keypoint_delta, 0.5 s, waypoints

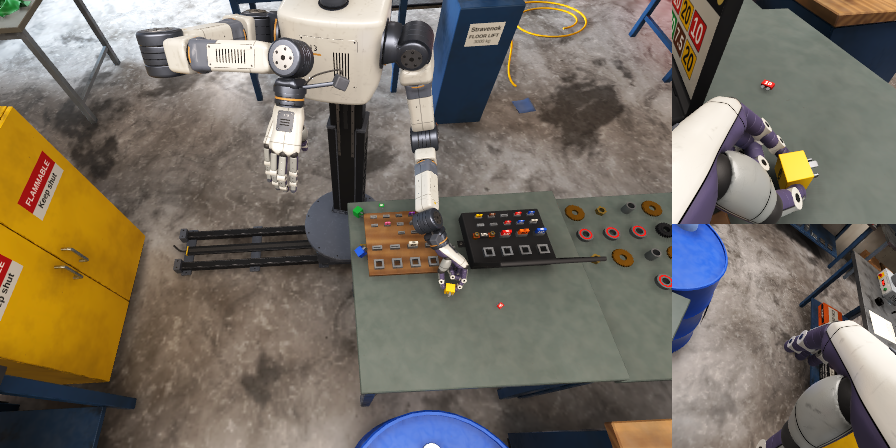R -111 639 524, 0 100 0, -22 0 -98, 96, tips 15 -12 123, 21 106 124, 4 106 125, -13 107 122, -28 104 102. L 317 1109 410, -14 71 -69, -98 -1 19, 12, tips 15 -27 124, 15 -64 125, 7 -43 70, -10 -40 62, -21 -40 56. Base. Camera 2019, -3 86 50, 100 4 0

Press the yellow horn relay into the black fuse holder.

R500500500 L500483500512500498488500502t501486496i502514496m500500495r500499496l500499497 B500500500
